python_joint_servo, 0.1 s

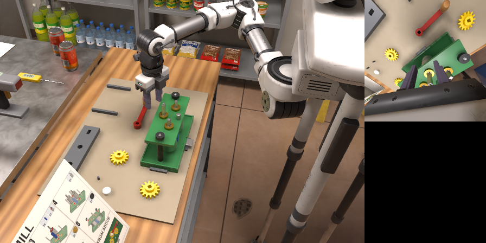R joints 68 106 -83 120 -73 88 79, 646 -41 175, -1 0 -100, -44 -90 0, 42. Torso joints 678. Base. Camera 372 836 938, 14 -72 -68, -98 -22 3
arm.servo_j([1.188, 1.846, -1.448, 2.095, -1.266, 1.538, 1.379])
arm.gripper.move(0.042)
torso.move(0.678)
base.move(0.000, 0.000, 0.000)

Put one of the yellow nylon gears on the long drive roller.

arm.servo_j([1.010, 1.818, -1.505, 2.013, -1.318, 1.525, 1.233])
